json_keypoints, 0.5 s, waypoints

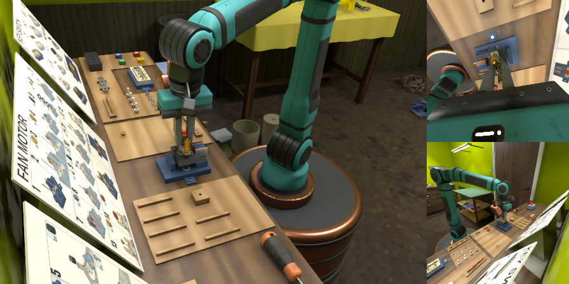R 603 132 85, 0 0 -100, 98 -22 0, 15. Camera 964 728 565, -49 -66 -57, -82 56 7
{"arm": {"points": [602.8, 132.2, 205.3, 585.7, 135.6, 85.3, 620.2, 127.9, 85.4]}}

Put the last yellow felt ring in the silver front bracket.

{"arm": {"points": [603.0, 131.9, 204.7, 588.4, 137.3, 84.7, 617.7, 125.7, 84.7]}}
